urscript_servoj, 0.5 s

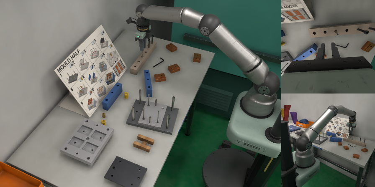R joints 3 50 -8 54 7 77 -10, 709 -81 1004, 0 0 -100, 0 -100 0, 20. Torso joints 509. Base. Camera 158 1128 1991, 30 -63 -72, -91 -42 0
servoj([0.0529, 0.8748, -0.1481, 0.9386, 0.1155, 1.3362, -0.1742])
rq_move(209)
set_torso([0.509])
set_base([0.000, 0.000, 0.0000])

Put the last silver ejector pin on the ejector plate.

servoj([0.1151, 0.9940, -0.1437, 0.7739, 0.1204, 1.3759, -0.2147])
set_base([0.000, 0.000, 0.0001])
